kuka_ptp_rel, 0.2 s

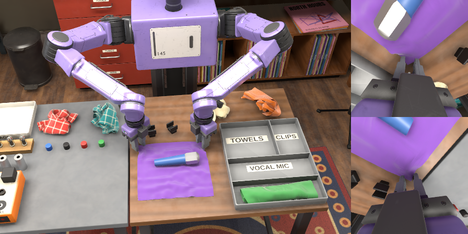R joints 117 41 56 107 -50 -83 38, 474 -170 14, 0 0 -100, 67 -74 0, 24. L joints 114 23 59 97 -45 -80 28, 483 67 14, 0 0 -100, -85 -53 0, 24. Torso joints 617. Base. Camera 1461 -80 1177, -69 4 -72, 8 100 -2

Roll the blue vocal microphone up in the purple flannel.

R: PTP_REL {A1 -0.23, A2 0.00, A3 -0.12, A4 -0.18, A5 -0.17, A6 0.19, A7 -0.24}
L: PTP_REL {A1 -0.31, A2 -0.17, A3 -0.12, A4 -0.29, A5 -0.16, A6 0.21, A7 -0.19}
